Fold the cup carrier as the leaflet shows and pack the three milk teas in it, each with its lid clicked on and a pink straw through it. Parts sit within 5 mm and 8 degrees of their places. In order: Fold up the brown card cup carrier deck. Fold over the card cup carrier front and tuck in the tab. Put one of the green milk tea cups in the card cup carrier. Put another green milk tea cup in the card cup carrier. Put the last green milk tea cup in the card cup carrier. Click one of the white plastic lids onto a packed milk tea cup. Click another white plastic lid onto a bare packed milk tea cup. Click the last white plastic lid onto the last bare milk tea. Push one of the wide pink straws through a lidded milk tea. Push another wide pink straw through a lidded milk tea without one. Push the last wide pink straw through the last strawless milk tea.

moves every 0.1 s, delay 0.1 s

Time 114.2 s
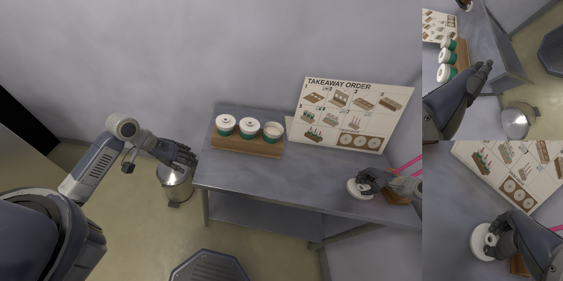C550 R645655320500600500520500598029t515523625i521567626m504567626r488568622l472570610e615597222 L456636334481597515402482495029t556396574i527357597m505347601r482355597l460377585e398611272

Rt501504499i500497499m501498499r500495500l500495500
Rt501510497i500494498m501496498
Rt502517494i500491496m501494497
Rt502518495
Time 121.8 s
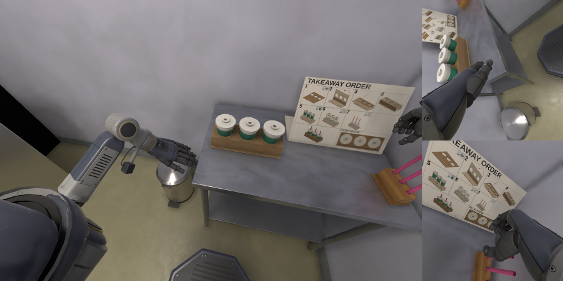C550 R656602339500600500540500592038t515520625i521573626m504574626r488574622l473575610e624568242 L456636334481597515402482495029t556396574i527357597m505347601r482355597l460377585e398611272

R542499482500508499500e500494501
R534499486500507499500e499495504
R518498492
R505498497
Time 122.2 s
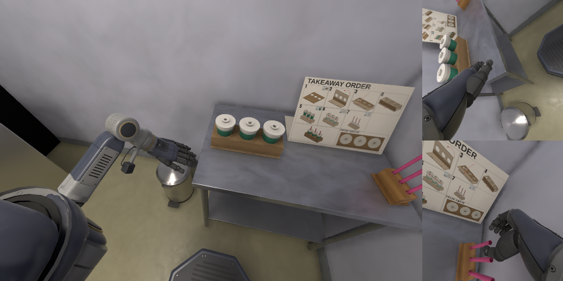C550 R675602332499600500551500586038t515520625i521573626m504574626r488574622l473575610e624566242 L456636334481597515402481495029t556396574i527357597m505347601r482355597l460377585e398611272

hold
hold
hold
hold
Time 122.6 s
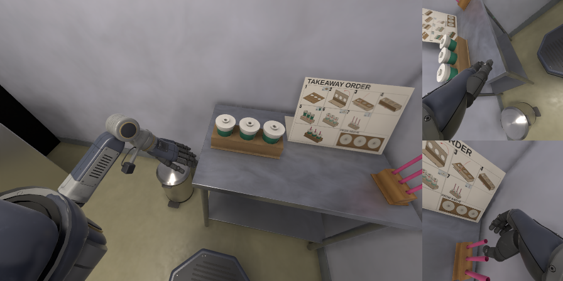C550 R676602331500600500552500586038t515520625i521573626m504574626r488574622l473575610e625566243 L456636334481597515402482495029t556396574i527357597m505347601r482355597l460377585e398611271

R498512498t500506500i500495500m500494500r500495500l500497500
R498524497
R499526497i500494500m500494500r500495500
R499521499t500505500i500494500m500494500r500495500l500496500
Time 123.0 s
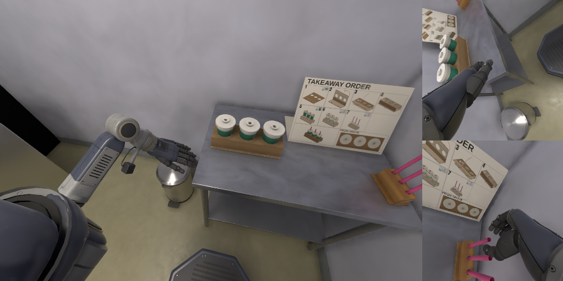C550 R676608331500600500552500586031t515524625i521570626m504570626r488570622l473573610e624569242 L456636334481597515402482495029t556396574i527357597m505347601r482355597l460377585e398611272

R498512499t500505500i500494500m500494500r500495500
R498504499t500505500i500494500m500494500r500495500l500496500
Rt500505500i500494500m500494500r500495500l500495500
Rt500505500i500494500m500494500r500495500l500495500
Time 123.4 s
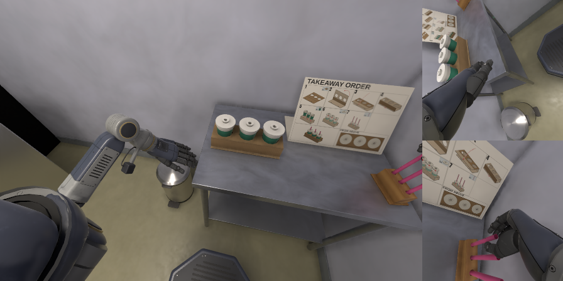C550 R676614330500600500552500586018t515530625i521563626m504563626r488565622l473569610e624573241 L456636334481597515402481495029t556396574i527357597m505347601r482355597l460377585e398611271

Rt500505500i500494500m500494500r500495500l500494499
Rt500505500i500494500m500494500r500494500l500494499
Rt500505500i500494500m500494500r500494500l500494500
Rt500502499i500497499m500498499r500492500l500493500
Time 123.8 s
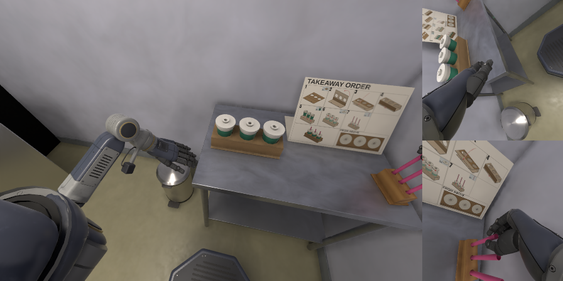C550 R676614330500600500552500586006t515535625i521556626m504556626r488559622l473562609e624573241 L456636334481597515402481495029t556396574i527357597m505347601r482355597l460377585e398611272

Rt500506497i499497498r500493500l500491500
R499497499t501511496i499496498m501498498
R499485499t501513496i499495498
R499470499t501511497m500496498e503483503
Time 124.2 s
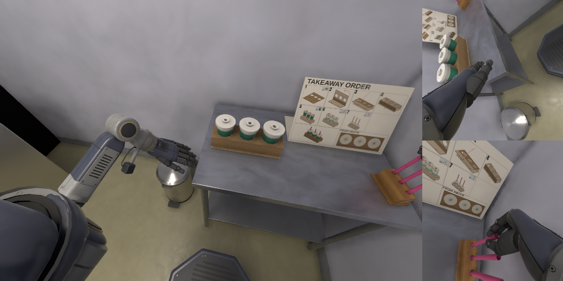C550 R676614330500600500552500586004t515536624i521555625m504555626r487550622l472553609e624572241 L456636334481597515402481495029t556396574i527357597m505347601r482355597l460377585e398611272

R498457499i500493498l500499500e503475503
R497449500e501472505
R491446502500499500500
R484449504500498500500t500506498i499496498m501496498
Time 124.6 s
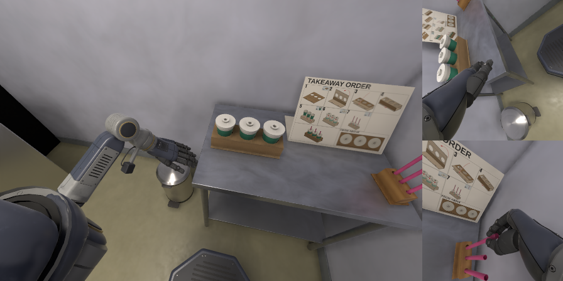C550 R676597331500600500552500586002t516538624i521554626m503555626r488550622l472551609e625563242 L456636334481597515402481495029t556396574i527357597m505347601r482355597l460377585e398611272

R473457508500496500500i499497498 L499500499
R463465512500494500500
R455477515500492500500e499489505
R451487516500492500500t500507498e499493503
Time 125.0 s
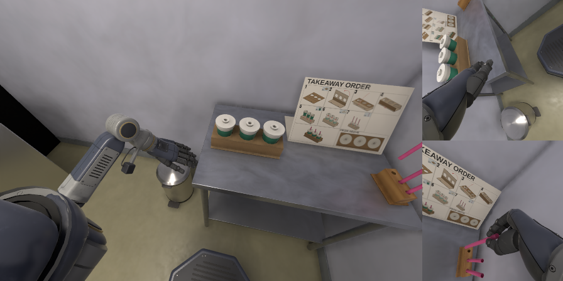C550 R665578334500600500547500588002t515537624i521554625m504555626r487550622l472551609e625555244 L456636334481597515402481495029t556396574i527357597m505347601r482355597l460377585e398611272

R449495516500492500500e499498505
R448498517500491501500t500508498i500495499m501495498e498502507
R448499517500491501500t500509497e497502512
R449499517500492500500i499495498e497500514 Le500499501
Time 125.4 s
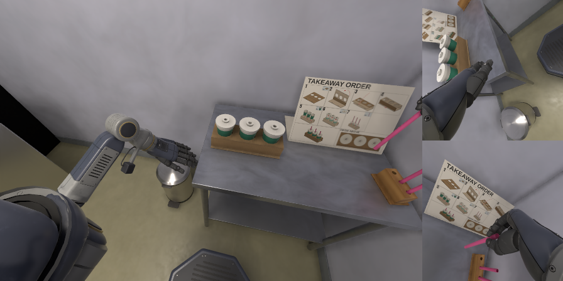C550 R643575342500600500535500594002t515538624i521554625m504556626r488550622l472551609e624553246 L456636334481597515402481495029t556396574i527357597m505347601r482355597l460377585e398611272

R449499517500492500500i499495498m500494497e496499516
R448499517500491501500e495498517
R448500516500491501500
R449499516500492500500
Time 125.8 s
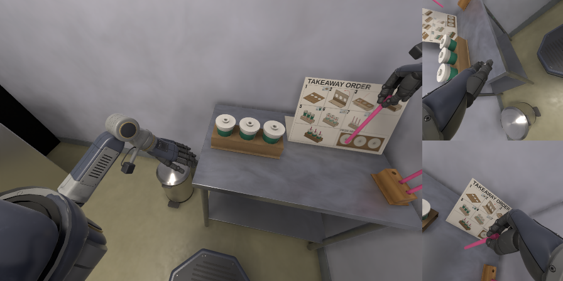C550 R621575350500600500522500597002t515538624i521554625m504556626r487550622l472551609e623553252 L456636334481597515402482495029t556396574i527357597m505347601r482355597l460377585e398611271

R449499517500492500500
R449499517500491500500e489497524
R449499517500491500500e487494525
R449499517501491500500e485496527
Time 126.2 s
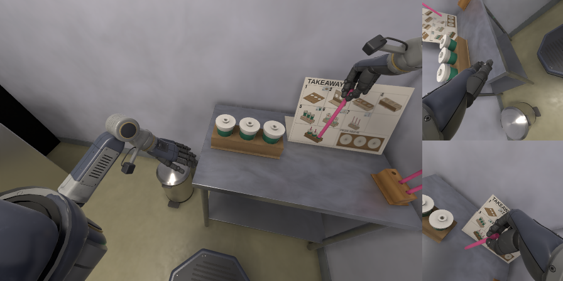C550 R599575358500600500510500600002t515538624i521554625m503556626r487550622l472551609e619552262 L456636334481597515402482495029t556396574i527357597m505347601r482355597l460377585e398611271

R449499517501492501500e483498528
R449499516500492501500e480496529
R449499516500491500500e478497529
R449499517500491500500e476498528
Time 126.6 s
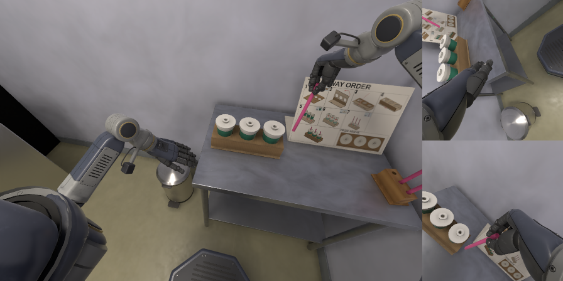C550 R576574366500600500497500600002t515538624i521554625m503556626r487550622l472551609e611550274 L456636334481597515402481495029t556396574i527357597m505347601r482355597l460377585e398611271

R449500517501492500500e473498529
R449500516501492500500e472498526
R450499516500491500500e469497525
R450499516500491500500
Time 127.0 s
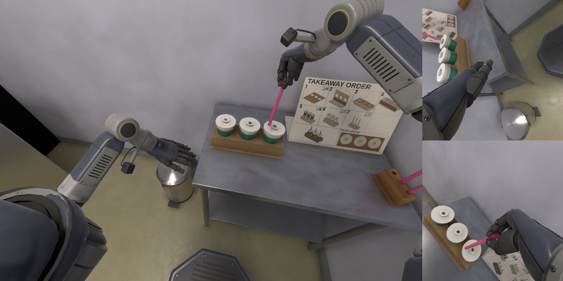C550 R554575373500600500484500599002t515538624i521554625m503556626r487550622l472551609e600548286 L456636333481597515402482495029t556396574i527357597m505347601r482355597l460377585e398611271

R449499516501492500500
R449499516501492500500
R450499517501492500500e456497521
R452500516501492500500e455496517
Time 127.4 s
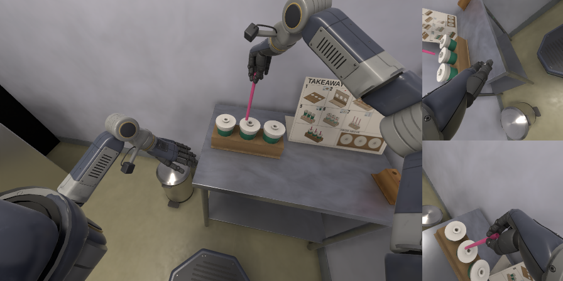C550 R531574381500600500471501596002t515538624i521554625m503556626r488550622l472551609e584548296 L456636333481597515402482495029t556396574i527357597m505347601r482355597l460377585e398611271

R461505512501493501500e464500512
R473509508501495501500
R488507503
hold
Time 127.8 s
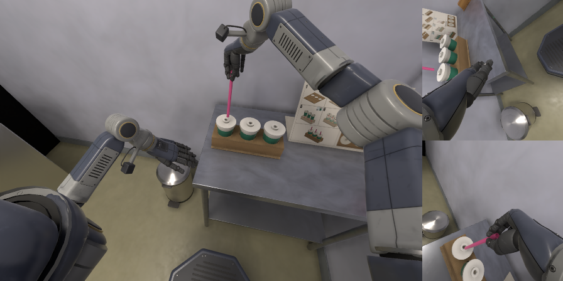C550 R514577387500600500461500592002t515538624i521554625m503556626r488550622l472551609e568548302 L456636333481597515402482495029t556396574i527357597m505347601r482355597l460377585e399611271

R502499498500500500500
hold
hold
hold
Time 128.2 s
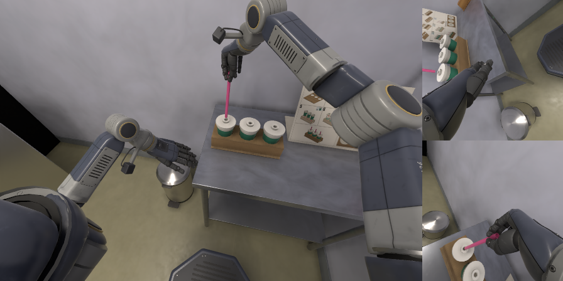C550 R513578388500600500461500592002t515538624i521554625m503556626r488550622l472551609e567548302 L456636333481597515402482495029t556396574i527357597m505347601r482355597l460377585e398611271

hold
R502500498
hold
R502500498
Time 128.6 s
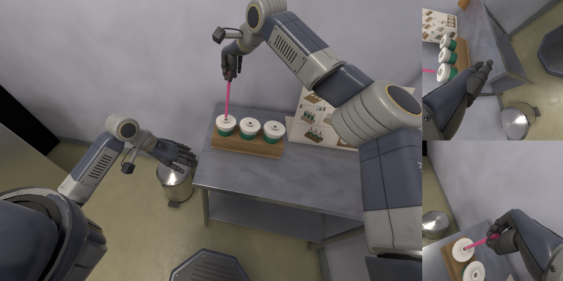C550 R513578388500600500461500592002t515538624i521554625m503556626r488550622l472551609e567548302 L456636333481597515402482495029t556396574i527357597m505347601r482355597l460377585e399611271

hold
R501499498t500508497m501493496
hold
R501499496501500500500
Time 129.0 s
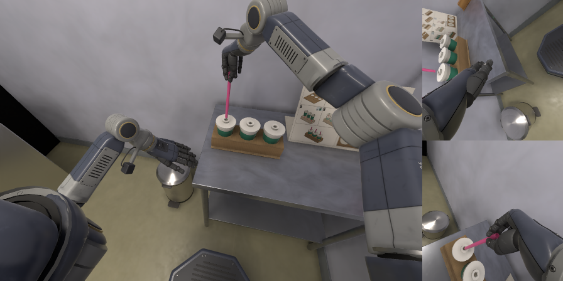C550 R513578388500600500461500592002t515538624i521554625m503555626r488550622l472551609e568548302 L456636333481597515402482495029t556396574i527357597m505347601r482355597l460377585e399611271

R501501493503500500500
R501503491505500500500
R502504491504500500500
R501503493503500500500
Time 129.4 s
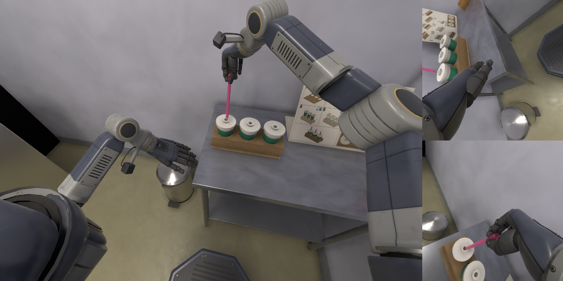C550 R513579386500600504461496592002t515537624i521553625m504555625r488550622l472551609e572549301 L456636333481597515402482495029t556396574i527357597m505347601r482355597l460377585e399611271

R501501496
hold
hold
hold
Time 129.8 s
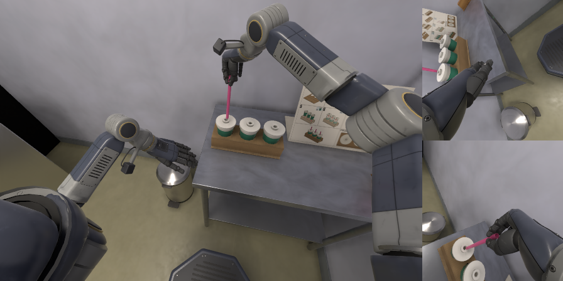C550 R514580384500600507461494592002t515537624i521553625m504555625r488550622l472551609e575550300 L456636333481597515402482495029t556396574i527357597m505347601r482355597l460377585e398611271

hold
R498499496
R496499495
R497499496
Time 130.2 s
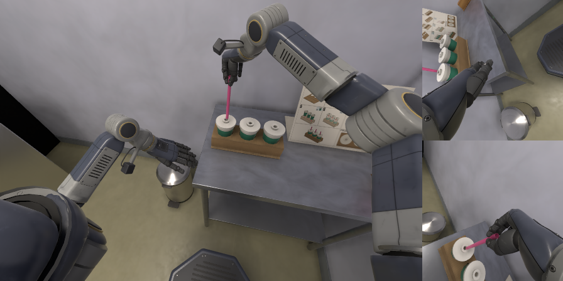C550 R513580384500600507461494592002t515537624i521553625m504555625r488550622l472551609e575550300 L456636333481597515402482495029t556396574i527357597m505347601r482355597l460377585e398611271

hold
hold
hold
R501500499
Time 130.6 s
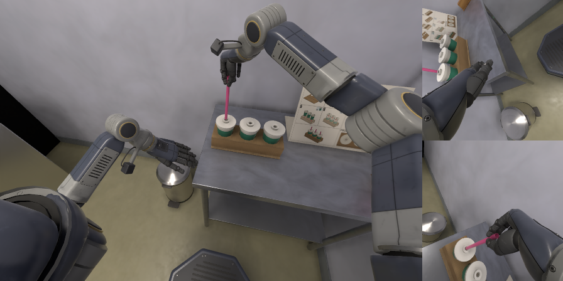C550 R512579383500600507461494592002t515537624i521553625m504555625r488550622l472551609e575550300 L456636333481597515402482495029t556396574i527357597m505347601r482355597l460377585e399611271

R501502499
R501506499
R502508499
R502506499
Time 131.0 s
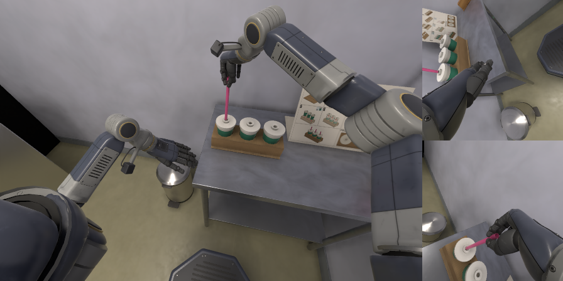C550 R512581384500600507461494592002t515537624i521553625m504555625r488550622l472551609e575551301 L456636333481597515402482495029t556396574i527357597m505347601r482355597l460377585e399611271

hold
hold
hold
R501515498
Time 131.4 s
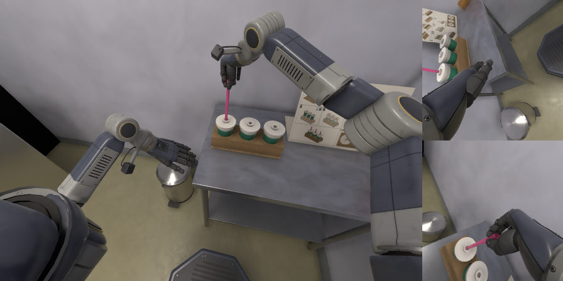C550 R512583384500600507461494592002t515537624i521553625m504555625r487550622l472551609e575552300 L456636333481597515402482495029t556396574i527357597m505347601r482355597l460377585e398611271

R502531499
R503542501e505520499
R503544501e503521499
R502544500e502521499
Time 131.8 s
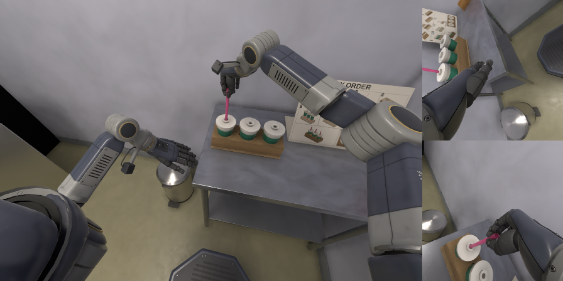C550 R513594384500600506461494592002t515537624i521553625m504555625r488550622l472551609e577558300 L456636333481597515402482495029t556396574i527357597m505347601r482355597l460377585e399611271

R502541500
R502531499
R501518499
R501508498
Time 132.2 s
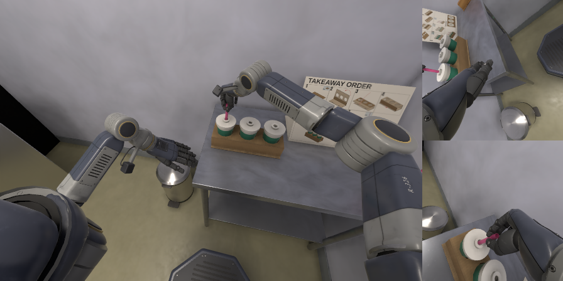C550 R513611385500600506460494592002t515537624i521553625m504555625r488550622l472551609e577566299 L456635333481597515402482495029t556396574i527357597m505347601r482355597l460377585e398611271

hold
R501499499
hold
Rt500507498i500497499m501496498
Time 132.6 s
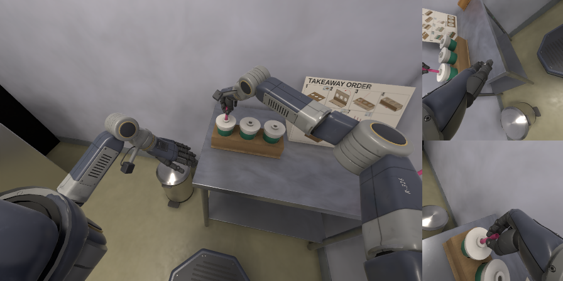C550 R513613385500600507461494592002t515537624i521553625m504555625r488550622l472551609e577567299 L456635333481597515402482495029t556396574i527357597m505347601r482355597l460377585e398611271

R500498499t500502499i500499499m500499499
R501497498t500499500i500501500m500501500r500501500l500501500
R501496498t500498500i500502500m500502500r500503500l500503500
R501494499t500497500i500503500m500503500r500504500l500504500
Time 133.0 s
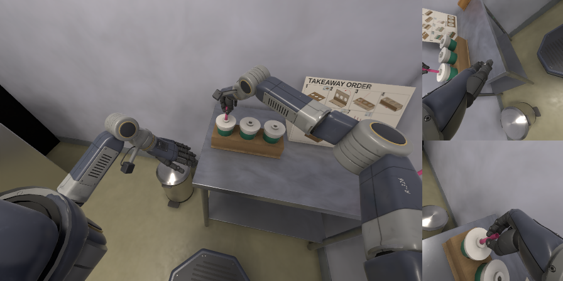C550 R513613385500600506461494592003t515537624i522554625m504556625r488550622l472551609e577567299 L456635333481597515402482495029t556396574i527357597m505347601r482355597l460377585e398611271

R502482498t500496500i500505500m500504500r500505500l500505500
R506471496500501500500t500487500i500515500m500512500r500515500l500515500
R522474490500504500500t500486501i500516501m500513500r500520500l499517501e518488493
R539484483499506501500m500512500r500516500e532493486
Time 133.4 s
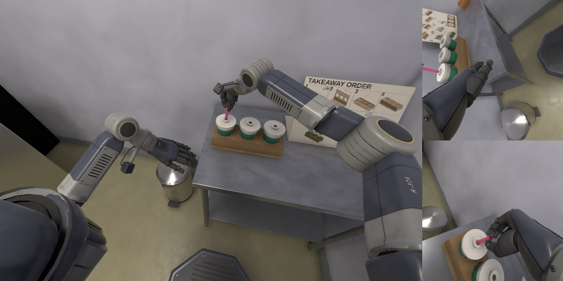C550 R514606384500600507461494592015t515531624i522560625m504562625r487556622l472558609e578564299 L456635333481597515402482495029t556396574i527357597m505347601r482355597l460377585e398611271

R549493480499507501500t500495500i499506500r500510500l501510500e539496480
R552498479499508500500l501506499
R551499479499508500500
R550500479499508500500e532503474
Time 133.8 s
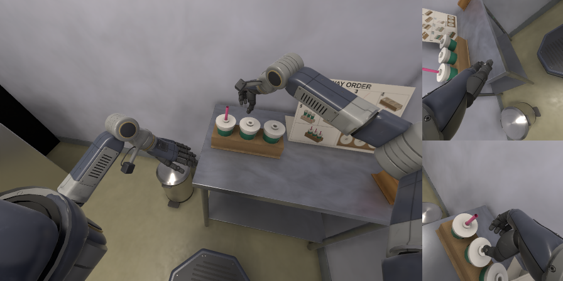C550 R534602377500600506471494596037t515521624i521573626m504573625r487574622l472574609e594562291 L456636333481597515402482495029t556396574i527357597m505347601r482355597l460377585e398611271

R550499479499508500500e531501471
R550499479499508500500e529502469
R550500479499508501500e525503470
R551500480499508500500e522503470
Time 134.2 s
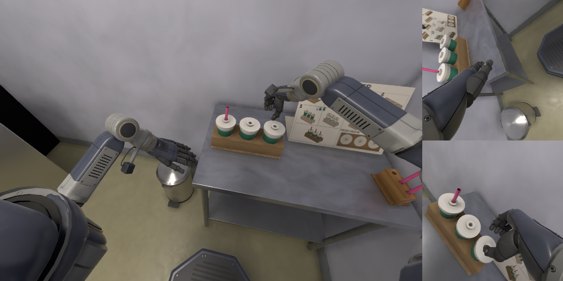C550 R556602368501600505483495598038t515521624i521573625m504574625r487574622l472576609e609563278 L456636333481597515402482495029t556396574i527357597m505347601r482355597l460377585e398611271

R551500480499508500500e520504469
R550500479499508500500e518503468
R550499479499508500500e516502468
R550499479499508500500e513502470
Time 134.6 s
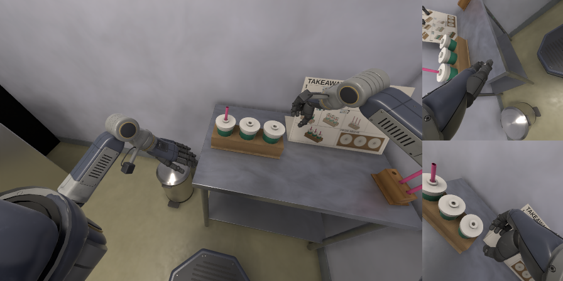C550 R578602359501600504496496600038t515521624i521573625m504574625r487574622l472576609e618565263 L456636333481597515402482495029t556396574i527357597m505347601r482355597l460377585e398611271

R550499479499508500500e511503470
R550499480500509500500e509503471
R550500480500509500500e508501471
R550500479499508500500e506500474
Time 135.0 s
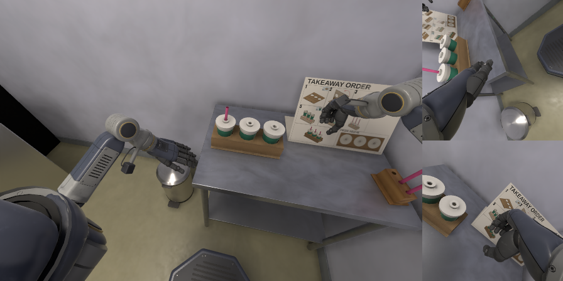C550 R600602351501600503509497600038t515521624i521573625m504574625r487574622l472576609e623566249 L456636334481597515402482495029t556396574i527357597m505347601r482355597l460377585e398611271

R550499479499508500500e504502477
R549499480499508500500e503501478
R549500479499508500500e502501482
R550499479499508500500e501502484
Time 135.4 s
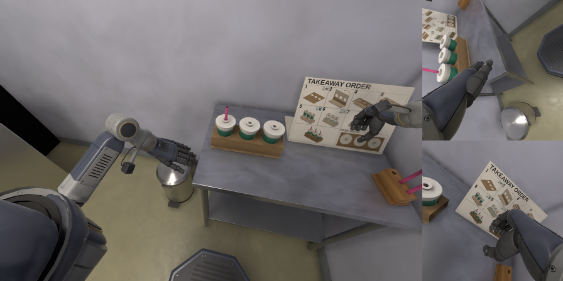C550 R622602342501600502521498598038t515521624i521573625m504574625r487574622l472576609e625567238 L456636334481597515402482495029t556396574i527357597m505347601r482355597l460377585e398611272

R550499480500508500500e501500486
R549500480500508500500
R549500479499508500500
R549499479499509500500
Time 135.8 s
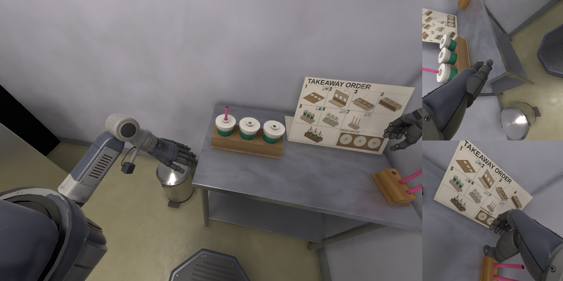C550 R644602333500600502532498595038t515521624i521573625m504574625r487574622l472576609e626567232 L456636334481597515402482495029t556396574i527357597m505347601r482355597l460377585e398611272

R550499480500509500500e501496499
R549499480500508500500e501494501
R543499482500507500500e500495502
R533498486500506499500
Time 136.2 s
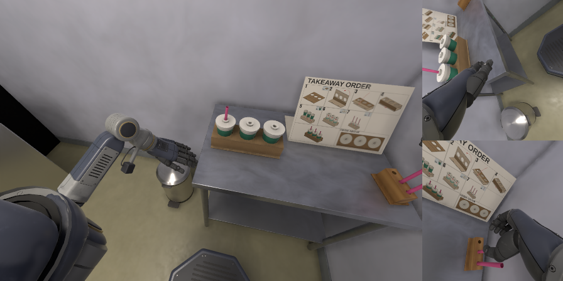C550 R667602325499600500544500590038t515521624i521573625m504574625r487574622l472576609e626566230 L456636334481597515402481495029t556396574i527357597m505347601r482355597l460377585e398611272

R518498492
R505499497
R499499499
hold
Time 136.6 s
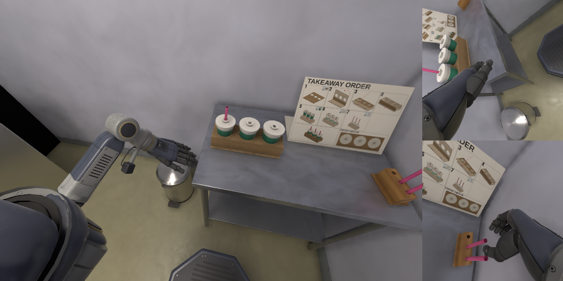C550 R676602321500600500549500587038t515521624i521573625m504574625r487574622l472576609e626565231 L456636334481597515402481495029t556396574i527357597m505347601r482355597l460377585e398611272

hold
hold
R498499499
R497499500
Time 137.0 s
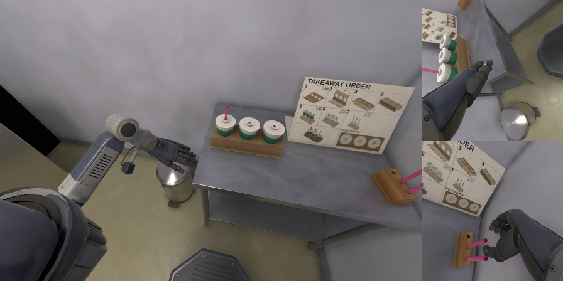C550 R676602321500600500549500587038t515521624i521573625m504574625r487574622l472576609e626565231 L456636334481597515402481495029t556396574i527357597m505347601r482355597l460377585e398611272

hold
hold
hold
R499511498t500505500i500495500m500495500r500494500l500494500
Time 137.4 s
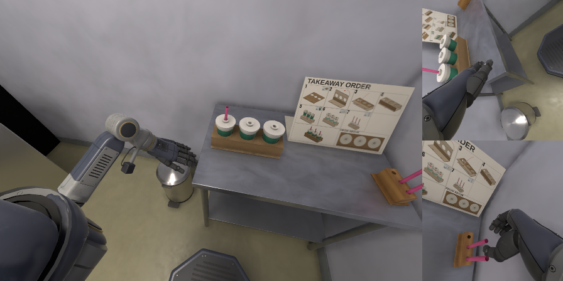C550 R676602321500600500549500587038t515521624i521573625m504574625r487574622l472576609e626565231 L456636334481597515402481495029t556396574i527357597m505347601r482355597l460377585e398611272

R499523498
R499526498i500495500m500495500r500494500
R499522499t500504500i500495500m500495500r500494500l500495500
R499512499i500495500m500495500r500494500l500495500
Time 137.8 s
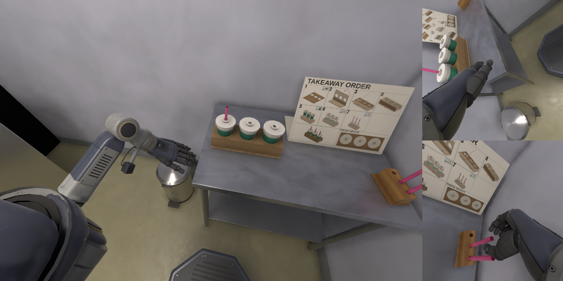C550 R676610321500600500549500587029t515525624i521569625m504569625r487568622l472570609e625570230 L456636334481597515402481495029t556396574i527357597m505347601r482355597l460377585e398611272

R498503499t500503500i500495500m500495500r500494500l500495500
R498499499500500500500t500503500i500495500m500494500r500494500l500495500
Rt500504500i500495500m500494500r500494500l500495500
Ri500495500m500494500r500494500l500495500
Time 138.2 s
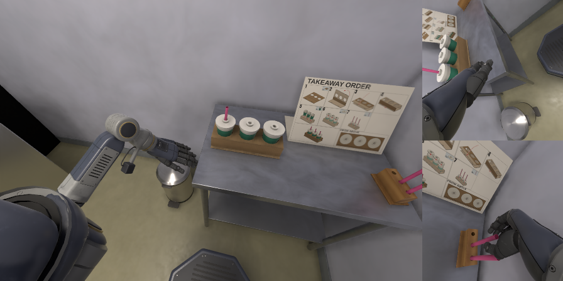C550 R675614321500600500549500587020t516528624i521563625m504563626r487561622l472565609e625572230 L456636334481597515402481495029t556396574i527357597m505347601r482355597l460377585e398611272

Rt499504500i500494500m500494500r500494500l500495500
Rt499504500i500494500m500494500r500494499l500495500
Rt500504500i500494500m500494500r500495499l500495500
Rt500504500i500494499m500495499l500495500
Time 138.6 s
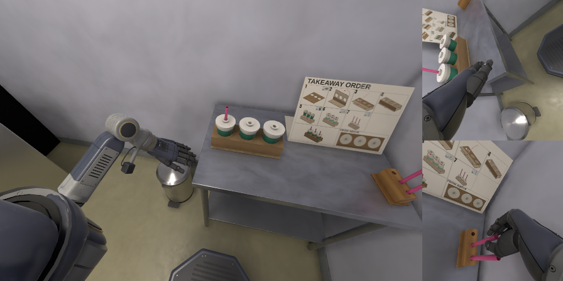C550 R675614321500600500549500587008t515533624i521556626m504555626r487554622l472558609e625572230 L456636334481597515402481495029t556396574i527357597m505347601r482355597l460377585e398611272

R499497499t500503499i500498499m501499499r500496500l501493500
R499485499t501507498i500497499m501499499
R499471499t501512496i500496498m501498498e503482502
R498457499i500495498l500499500
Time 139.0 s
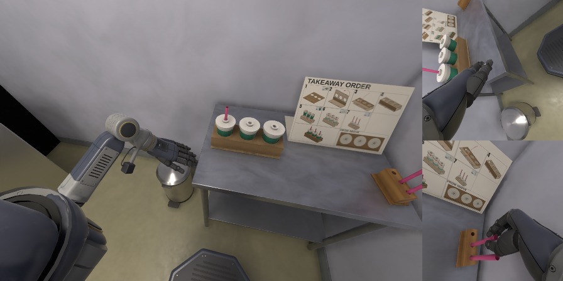C550 R676611321500600500549500587005t515534624i521554626m504554626r487549622l472551609e625571230 L456636334481597515402481495029t556396574i527357597m505347601r482355597l460377585e398611272

R497449500t501511497i500493498m500495498r500498500l500499500
R492446503500499500500i499493498
R485449506500497500500m500494498r500499500e500472508
R474456510500495500500
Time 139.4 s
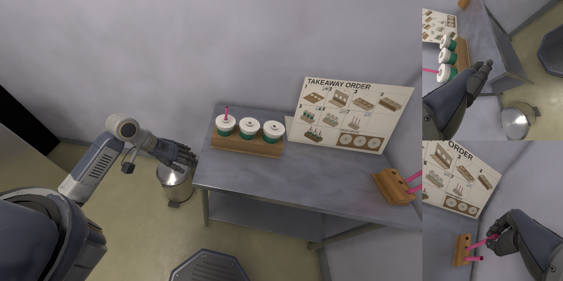C550 R674591321500600500549500587003t515536624i522553626m504554626r487547622l473550609e626560232 L456636334481597515402481495029t556396574i527357597m505347601r482355597l460377585e398611272

R464465515500494500500t501508498i500495498m500495498
R456477518500493500500t500507498i500496498m500496498
R452488520499492500500e499492510
R450495521500491501500m501496498e499495510
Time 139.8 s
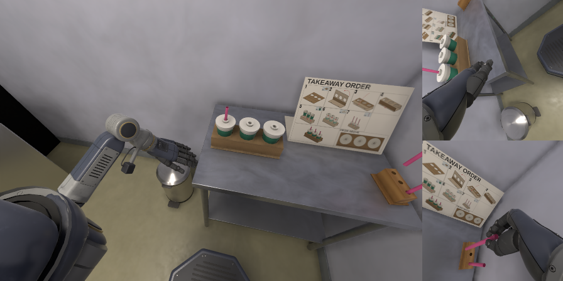C550 R660576328500600500541499591003t515535624i521553626m503553626r487547621l473549609e626553235 L456636334481597515402481495029t556396574i527357597m505347601r482355597l460377585e398611272

R450498521500491501500t501508497i499496498e499498513
R450499521500491500500e498500515
R450499522500491500500e497498517
R450499521500491500500i500495499e497499520
